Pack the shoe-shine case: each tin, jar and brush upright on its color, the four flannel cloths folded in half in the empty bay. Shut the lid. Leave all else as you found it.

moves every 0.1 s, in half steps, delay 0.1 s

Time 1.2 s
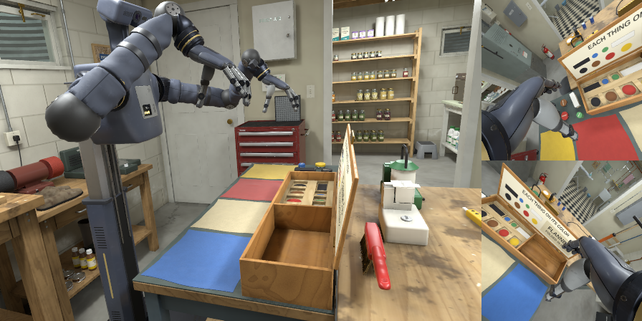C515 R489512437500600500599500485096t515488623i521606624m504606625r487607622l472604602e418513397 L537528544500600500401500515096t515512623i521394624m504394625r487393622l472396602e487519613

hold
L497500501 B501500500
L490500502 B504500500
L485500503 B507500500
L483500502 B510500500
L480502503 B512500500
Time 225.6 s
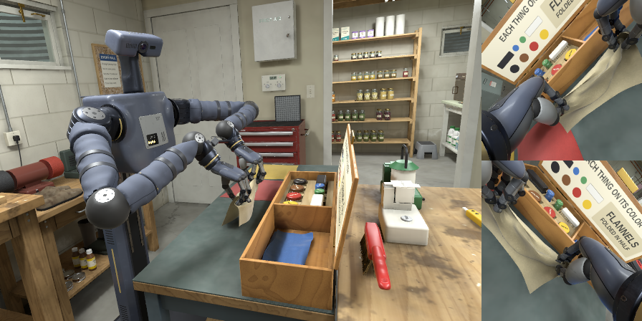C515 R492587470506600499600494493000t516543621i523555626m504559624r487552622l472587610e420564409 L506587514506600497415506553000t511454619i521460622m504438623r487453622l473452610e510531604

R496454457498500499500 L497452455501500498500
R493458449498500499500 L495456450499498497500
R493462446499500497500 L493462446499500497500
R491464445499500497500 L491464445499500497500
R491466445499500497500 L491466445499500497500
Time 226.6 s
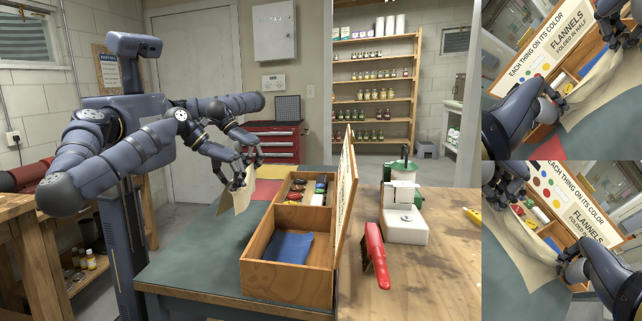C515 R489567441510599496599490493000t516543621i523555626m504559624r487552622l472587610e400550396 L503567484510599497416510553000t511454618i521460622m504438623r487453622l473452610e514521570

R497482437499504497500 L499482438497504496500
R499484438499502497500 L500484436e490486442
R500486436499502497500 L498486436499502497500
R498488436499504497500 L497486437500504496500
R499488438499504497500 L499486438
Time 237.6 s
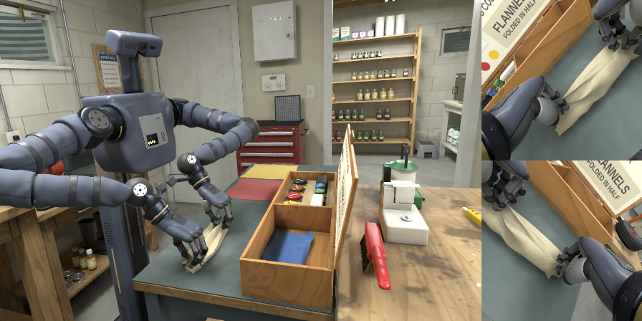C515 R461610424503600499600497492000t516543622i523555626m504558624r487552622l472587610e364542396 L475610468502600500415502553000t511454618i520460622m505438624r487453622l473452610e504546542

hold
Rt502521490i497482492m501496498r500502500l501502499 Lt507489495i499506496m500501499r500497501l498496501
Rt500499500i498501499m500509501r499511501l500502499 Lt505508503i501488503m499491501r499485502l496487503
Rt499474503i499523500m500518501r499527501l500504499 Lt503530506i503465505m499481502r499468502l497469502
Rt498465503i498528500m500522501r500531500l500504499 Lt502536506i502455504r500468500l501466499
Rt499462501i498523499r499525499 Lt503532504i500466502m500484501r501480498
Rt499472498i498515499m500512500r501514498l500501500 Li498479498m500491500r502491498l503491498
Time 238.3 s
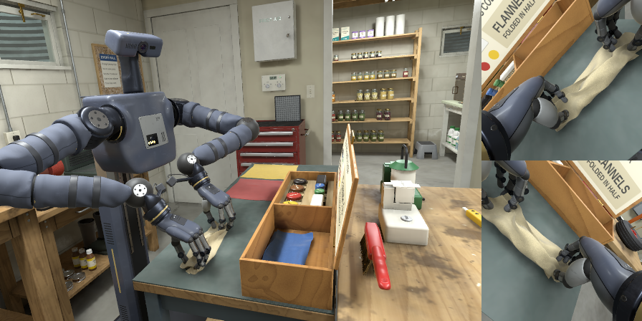C515 R461610424502600499600497492045t515518625i523577627m504578626r487580623l472590609e363542396 L475610468502600500416502553045t513482625i522425627m504420626r486421624l470419612e504546542

Rt500487498i498507499r501504499l500499500 Li498488498m501494500r501494499l502495498
Li498491498r500495499
R499500502t500501501i500499500m500499500r500497500l500498500 Ll500496499
R499502502t500511502i500495500m500496500r500492500l500493500 Lm501500499
R500504500t501519501i500491500m500494499 Lm501501499l499496499
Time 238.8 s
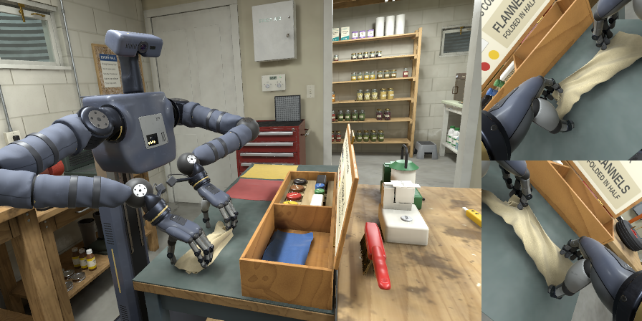C515 R461610424502600499600497492071t515500623i521585625m504586625r487586622l472588609e363542396 L475610468502600500416502553067t515493625i520410624m504411626r487413621l473413610e504546542

R500504500t501522500i500490499m500494499l500495500 Li500499500m501502500l500499500
R500504500t501514499i500492499m500494499r500495500l500495500 L500502500i500501500m500503500
R500504500t500506499i500493499m500493500r500491500l500492500 Lm500504500
R500504500i500495500m500493500r500490500l500490500 Li500501501
R500506500t499499500m500494500r500492500l500492500 L499502502i500501501m501503500
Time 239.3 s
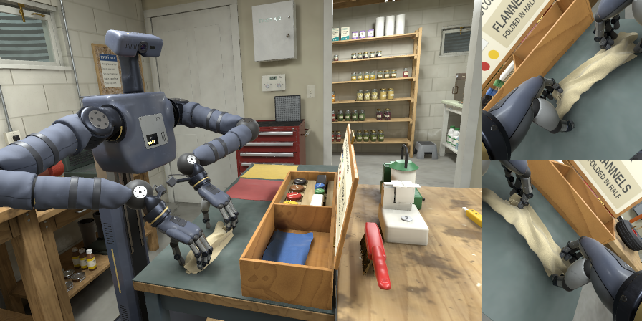C515 R461611424503600499600497492038t516521624i521574624m504576625r487574622l472576609e364543396 L475610468502600500415502553066t515493625i521411624m504412625r487413621l472411609e504546542

Rt499498500r500495500 Li500501501
R498504499502500501500r500497500l501497500 Li500501500
Rm500498501r500497500l501498500 Li500502500
Rt500498501l500498500 Lm500502500
R497504501 L500502500i499502500
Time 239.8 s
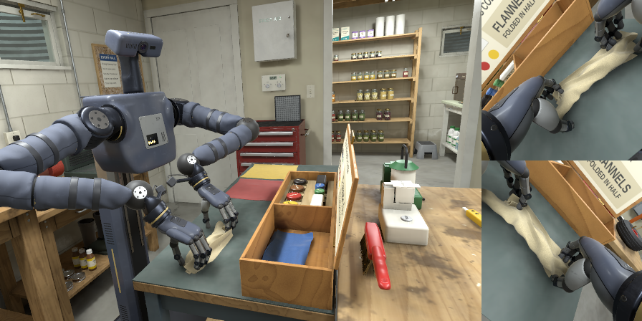C515 R461611424503600499600497492037t515520624i521572625m504571625r488566622l473569609e364543396 L475610468502600500415502553064t515493625i521413625m504414625r487413621l472411609e504546542

Rr500499500l500498500
Rt500499500i500498500m500498500r500499500 Lm500501500
hold
R497504501r500499500l500499500
Li499502500m501500500
hold
hold
Lm500499500
hold
hold
hold
R497506501
Lm500499500
R497504501 Li500503501
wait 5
Li499502499
R497502501t500499500i500500501m500499500r500501500l500502500 L500500500t500496499i500503499m500504500r500504500l500504500
R498498499t500496500i500504500m500505500r500508500l500508501 L500496500t500496500
R500492500t500494500i500509500m500510500r500511500l500515500 L501490498t500498500i500502500m500501500r500507500l500506500
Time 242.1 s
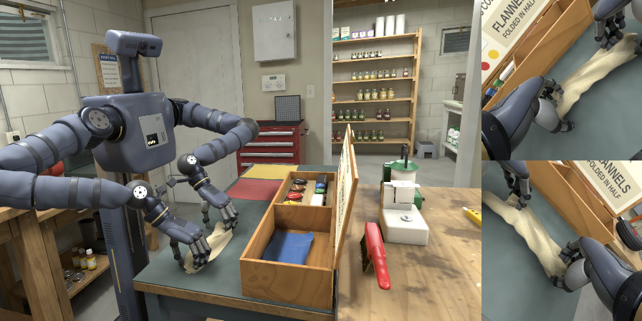C515 R461611424503600499600497492038t515519624i521572625m504571625r488565622l472567609e363542396 L475610468502600500416502553060t515491624i521415625m504415625r487415621l473414610e504546542

R500484500t500493500i500510500m500511500r500515500 L503484499t501489500i500507500m500504500r500506500l500506500
R503476499r500512500l500511499 L504478497t500496500i500503500m500501500
R505472498499498502500 L505474498t501491499i500505500m500503500r500503500
R508470498 L509474496t500505500i500497500m500499500r500496500l500495500
R514474494 L515474492
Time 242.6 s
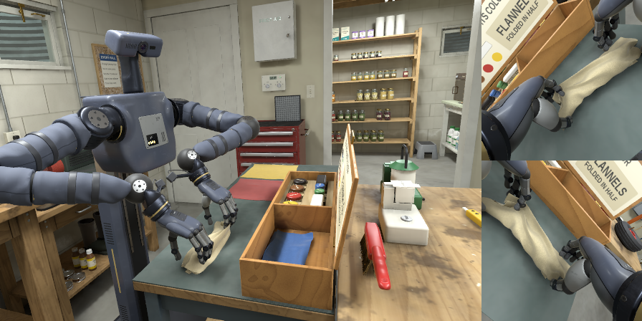C515 R462606424502600499600498493056t515511624i521582625m504582625r487582622l472584609e364541395 L476605467502600500415502553047t515482624i521421625m504419625r487422621l473420609e505543542

R521478491502500501500 L521478491
R523482487 L524482488
R524484490 L523486487
R520488493 L519488490e504486502
R515490492 L514490494i499499500e504486502
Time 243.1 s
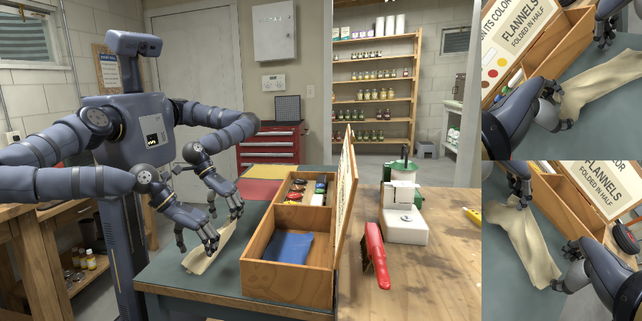C515 R467600421501600500600499493056t515511624i521582625m504582625r487583622l472585609e368543395 L482600464501600500416501554056t515488624i521418625m504417625r487417621l472415609e506540543

R510492494 L511492497
R506496497 L506496497
R503498499
Lm501501500
Li500499501
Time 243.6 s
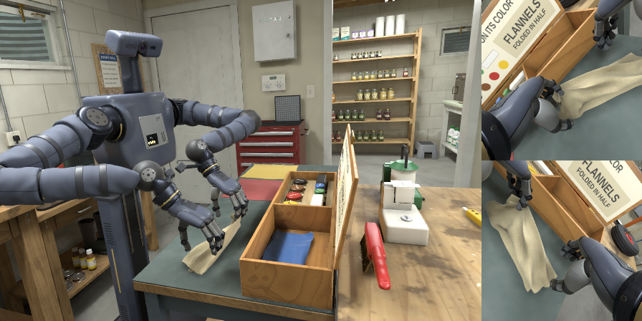C515 R469599420501600500600499493056t515511624i521582625m504582625r487583622l472585609e369544395 L484599463502600500415502553056t515488624i521418625m504417625r487417621l472415609e507539543

hold
hold
hold
hold
L496500503i500500499
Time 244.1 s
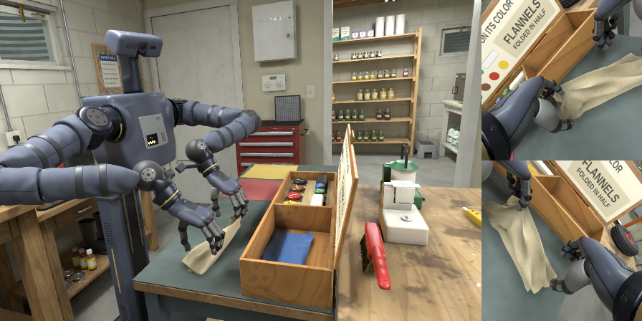C515 R469599420501600500600499493056t515511624i521582625m504582625r487583622l472585609e369544395 L484599463502600500415502553056t515488624i521418626m504417625r487417621l472415609e507539543

L491500504m500502500
L486500506
L482502508
L478502511i500499500
L473502513
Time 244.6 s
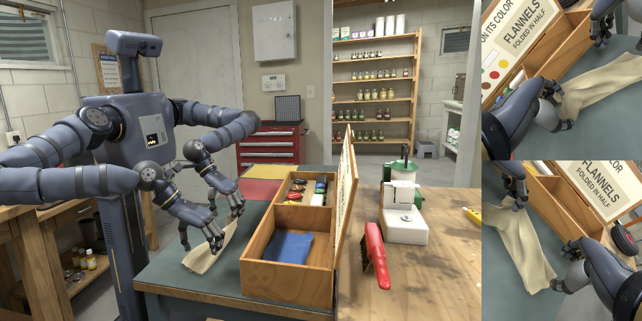C515 R469599420501600500600499493056t515511624i521582625m504582625r487583622l472585609e369544395 L480599465502600500415502553055t515488624i521418625m504418625r487417621l472415609e506540543

L471502512
L473504513m500500499
L473504513m500499500e496500491
L473506513
L473508513
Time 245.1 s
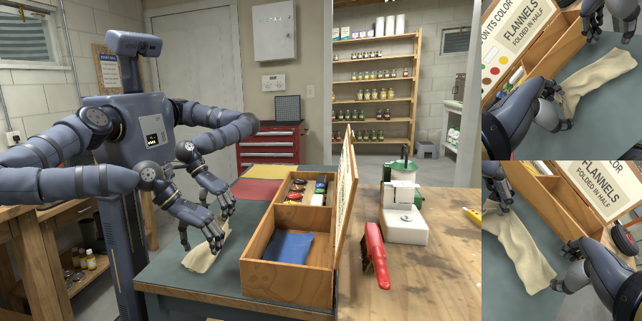C515 R469599420501600500600499493056t515511624i521582625m504582625r487583622l472585609e369544395 L473600468502600500415502553056t515488624i521418625m504418625r487417621l472415609e505541541

L473512513
L476514512
L478516511
L482516508
L483514507
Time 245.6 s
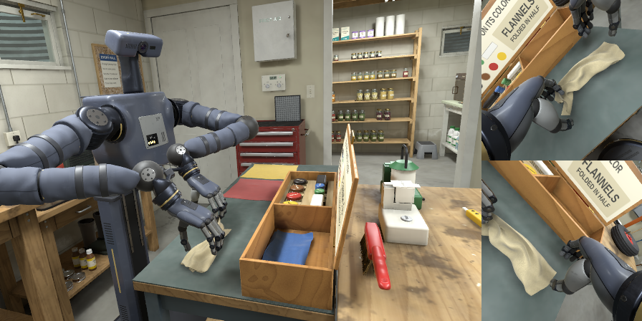C515 R469599420501600500600499493056t515511624i521582625m504582625r487583622l472585609e369544395 L467603471502600500415502553056t515488624i521417625m504418625r487417621l472415609e503544539

L488512505
L494508503
hold
L499500502i499500501
hold
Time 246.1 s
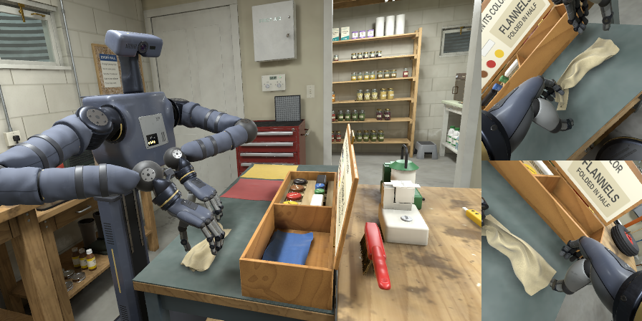C515 R469599420501600500600499493056t515511624i521582625m504582625r487583622l472585609e369544395 L464606472502600500416502553056t515488624i521417625m504417625r487417621l472415609e502547538

Lm500501500
Li500501500
Li500507499
Li501510501
Li502508501
Li502507501
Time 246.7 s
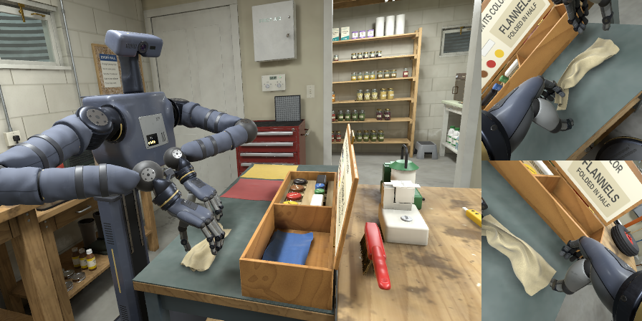C515 R469599420501600500600499493056t515511624i521582625m504582625r487583622l472585609e369544395 L464606472502600500415502553052t515488624i521424626m504418625r487417621l472415609e502547538

Li500510500
Li499510499
Li499511499
Li499511498
Li499511498
